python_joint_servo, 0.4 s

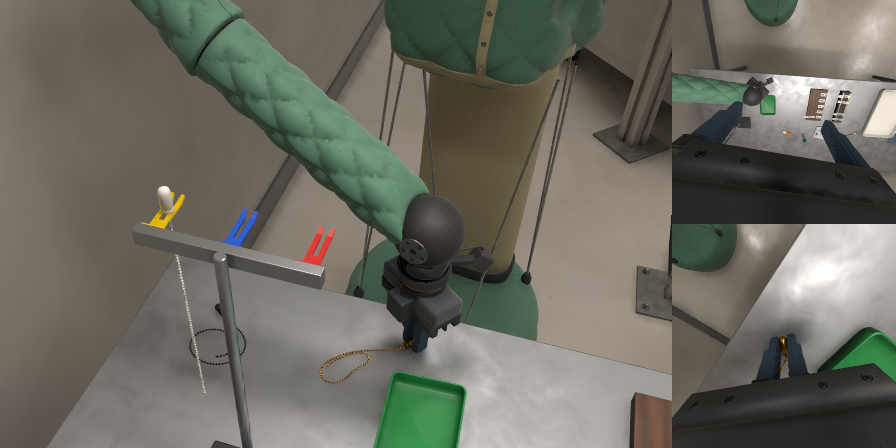R joints 99 9 -119 98 -84 62 -64, 685 149 12, 0 0 -100, 50 87 0, 11. L joints -20 133 48 114 134 -89 50, 586 262 548, 0 0 -100, 0 100 0, 110. Torso joints 688. Camera 1313 340 834, -65 -33 -68, -45 89 1
right.servo_j([1.735, 0.151, -2.073, 1.713, -1.467, 1.077, -1.126])
right.gripper.move(0.011)
left.servo_j([-0.354, 2.318, 0.832, 1.998, 2.331, -1.554, 0.865])
left.gripper.move(0.110)
torso.move(0.688)

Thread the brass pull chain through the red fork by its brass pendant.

right.servo_j([1.738, 0.153, -2.071, 1.715, -1.464, 1.079, -1.127])
right.gripper.move(0.000)
